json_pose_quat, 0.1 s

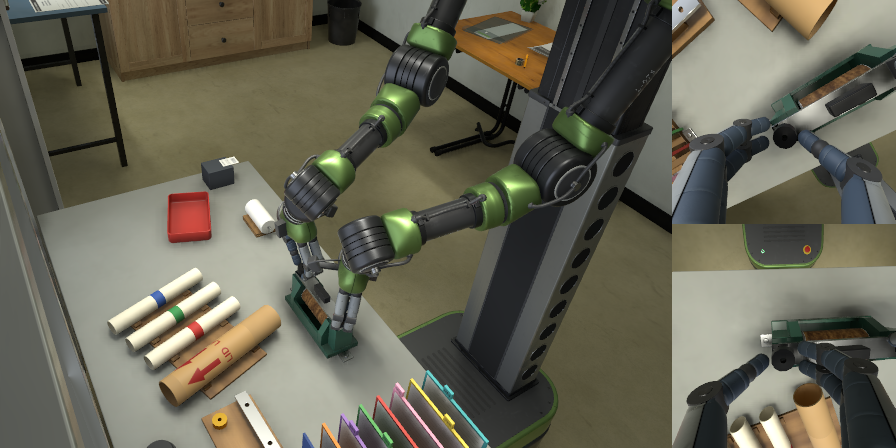R 559 -78 97, -10 8 -99, -3 100 8, 31, tips 0 -25 146, 12 23 147, -12 23 147. L 560 75 97, 14 0 -99, -61 -79 -8, 30, tips 0 24 145, 12 -23 146, -12 -23 146. Base. Camera 1007 665 921, -44 -63 -63, -85 53 7
{"right": {"position": [0.559, -0.078, 0.097], "rotation": [0.050, 0.019, -0.998, -0.039], "gripper": 0.031, "thumb": [0.000, -0.025, 0.146], "index": [0.012, 0.023, 0.147], "middle": [-0.012, 0.023, 0.147]}, "left": {"position": [0.560, 0.075, 0.097], "rotation": [0.021, -0.944, 0.323, -0.066], "gripper": 0.030, "thumb": [0.000, 0.024, 0.145], "index": [0.012, -0.023, 0.146], "middle": [-0.012, -0.023, 0.146]}, "base": [0.000, 0.000, 0.000]}

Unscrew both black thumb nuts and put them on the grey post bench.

{"right": {"position": [0.558, -0.079, 0.098], "rotation": [0.037, -0.316, -0.947, -0.049], "index": [0.012, 0.023, 0.146], "middle": [-0.012, 0.022, 0.147]}, "left": {"position": [0.559, 0.075, 0.097], "rotation": [-0.003, -0.780, 0.623, -0.064], "thumb": [0.000, 0.024, 0.146], "middle": [-0.012, -0.024, 0.146]}}
